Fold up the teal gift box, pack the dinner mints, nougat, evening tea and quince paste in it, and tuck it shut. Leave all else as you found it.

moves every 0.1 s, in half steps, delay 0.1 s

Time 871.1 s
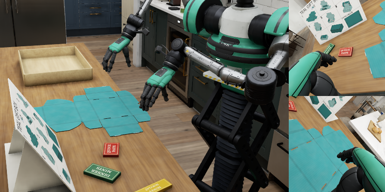C523 R475634651501600500422501437096t515488623i521606624m504606625r487607622l472604602e537527708 L513637563500600500578500563096t515512623i521394624m504394625r487393622l472396602e594603519

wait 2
R500498500
Re502492487 L500498500
Re502488479
R501500499e500482466
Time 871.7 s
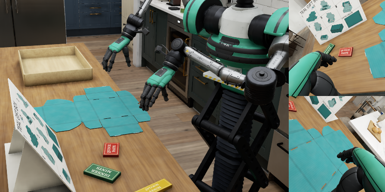C523 R475634651501600500422500437096t515488623i521606624m504606625r487607622l472604602e538526707 L513637563500600500577500563096t515512623i521394624m504394625r487393622l472396602e594603519

Re503486472
Re511510506
Re518530530 Le496508499
Re519534531 Le494510497
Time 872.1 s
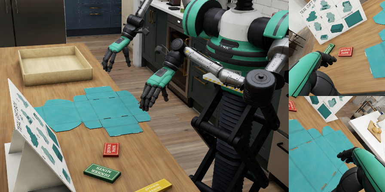C523 R475634651501600500422500437096t515488623i521606624m504606625r487607622l472604602e540527706 L513637562500600500578500563096t515512623i521394624m504394625r487393622l472396602e593605519

Re518532524 Le494512497
Re518528519 Le494510497
Re515524516
Re514522511 Le496510499
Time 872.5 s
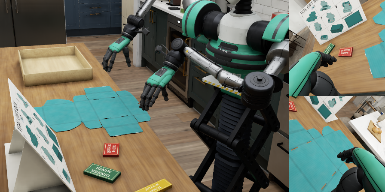C523 R475634651501600500423500437096t515488623i521606624m504606625r487607622l472604602e542532709 L513637563500600500577500563096t515512623i521394624m504394625r487393622l472396602e592607518

Re513520510
Re511518509
Re510516507
L500500500
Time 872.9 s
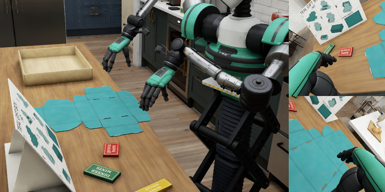C523 R475634651501600500423500437096t515488623i521606624m504606625r487607622l472604602e546537712 L513637563500600500577500563096t515512623i521394624m504394625r487393622l472396602e591609518

R500500500e506510503
Re504508501
hold
hold
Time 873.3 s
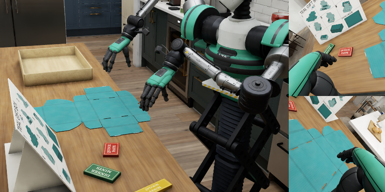C523 R475634651501600500423501437096t515488623i521606624m504606625r487607622l472604602e547539712 L513637563500600500578500563096t515512623i521394624m504394625r487393622l472396602e590610518

hold
hold
B500499499
B498495496
B496489490
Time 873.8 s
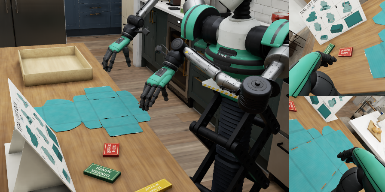C523 R475634652501600500422501437096t515488623i521606624m504606625r487607622l472604602e547538713 L512637563500600500578500563096t515512623i521394624m504394625r487393622l472396602e589610519

B493482483
B490475477
B487469472
B486465467
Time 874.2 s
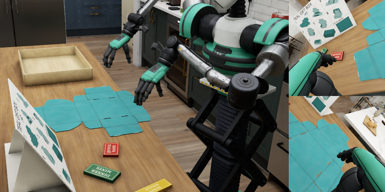C523 R474634671501600500418501442096t515488623i521606624m504606625r487607622l472604602e550538727 L506637580500600500582500558096t515512623i521394624m504394625r487393622l472396602e580610530

B484461464
B483459462
B483458460
B483458460
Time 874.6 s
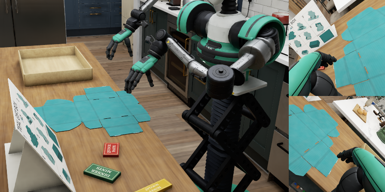C523 R475634700501600500413501451096t515488623i521606624m504606625r487607622l472604602e555538745 L498637606500600500587500549096t515512623i521394624m504394625r487393622l472396602e568610546

B483459462
B484462465
B486465468
B489470472
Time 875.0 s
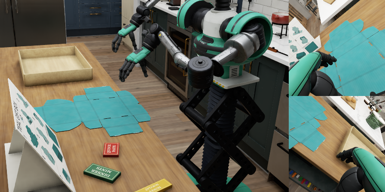C523 R481634735501600499408500462096t515488623i521606624m504606625r487607622l472604602e566538772 L491637639500600500592500538096t515512623i521394624m504394625r487393622l472396602e552610574

B491477478
B493483484
B496490491
hold
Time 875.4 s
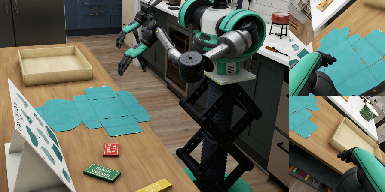C523 R484634749501600499406500466096t515488623i521606624m504606625r487607622l472604602e572539782 L490637653500600499594500533096t515512623i521394624m504394625r487393622l472396602e548610584

hold
hold
hold
hold
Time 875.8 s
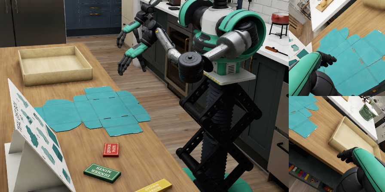C523 R484634748501600500406501466096t515488623i521606624m504606625r487607622l472604602e572538782 L490637652500600500594500533096t515512623i521394624m504394625r487393622l472396602e548610584

hold
hold
R499502493500498500500
R497508489500496497500e490514513
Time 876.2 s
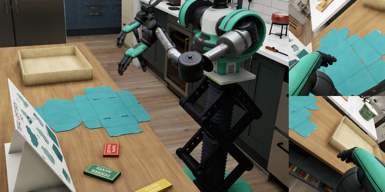C523 R484634748501600499406501466096t515488623i521606624m504606625r487607622l472604602e571538782 L490637652500600500594500533096t515512623i521394624m504394625r487393622l472396602e548610584

R494512486500494494500e486524520
R492516483500492494500e480530522
R490518476500490494500e471536525
R486520469500488494500e466544528
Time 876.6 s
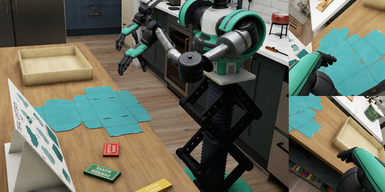C523 R482637744505600500408505460096t515488623i521606624m504606625r487607622l472604602e567545787 L490637653500600500594500533096t515512623i521394624m504394625r487393622l472396602e548610584

R483522466501486493500e460552528
R481524460503486494500e456562529
R475522457503488494500e452572528
R472520454503488497500e447576521
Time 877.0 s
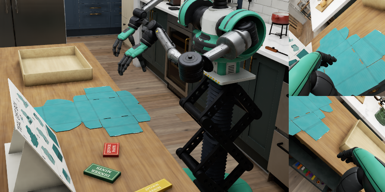C523 R478642736510600502413510451096t515488623i521606624m504606625r487607622l472604602e557558793 L490637652500600500594500533096t515512623i521394624m504394625r487393622l472396602e548610584

R469520449504488499500e443580514
R464516446504490501500e438586505
R461514443504494501500e441588499
R461508440503496503500
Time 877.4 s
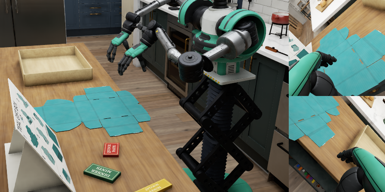C523 R472646726510599505417511446096t515488623i521606624m504606625r487607622l472604602e547572795 L490637652500600500594500533096t515512623i521394624m504394625r487393622l472396602e548610584

R461508437503500503500
R460498436503502506500
R462498436503504506500e441582460
R464494435501508504500e444576451
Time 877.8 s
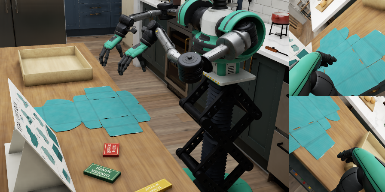C523 R462647711508599508416510447096t515488623i521606624m504606625r487607622l472604602e531596788 L490637653500600500594500533096t515512623i521394624m504394625r487393622l472396602e547611584

R468490436501510504500e448574444
R474490439500510503500e455570440
R477488442499512501500e460562439
R482486445499512501500e465554436
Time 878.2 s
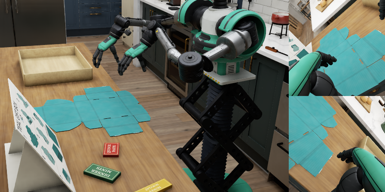C523 R456644698507600507412509454096t515488623i521606624m504606625r487607622l472604602e521611775 L490637652500600500594500533096t515512623i521394624m504394625r487393622l472396602e548610584

R488488448500512500500e469548437
R491486453499512499500e475540440
R495490460499512499500e482534447
R498490466499510499500e486526455
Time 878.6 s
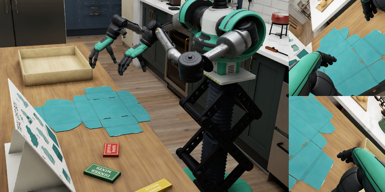C523 R454642688508600505408510462096t515488623i521606624m504606625r487607622l472604602e515620762 L490637652500600500594500533096t515512623i521394624m504394625r487393622l472396602e548610584

R499490473499508499500e489520463
R500492480499506499500e492516472
R502496487499504499500e496510482
R501498493
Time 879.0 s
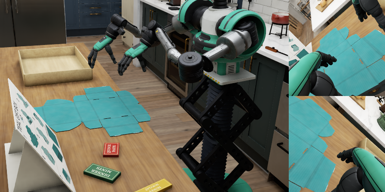C523 R454640683510599503406510467096t515488623i521606624m504606625r487607622l472604602e513624756 L490638652500600500594500533096t515512623i521394624m504394625r487393622l472396602e548610584

hold
hold
R489514497 L497504483
R475534491 L492510460501500499500
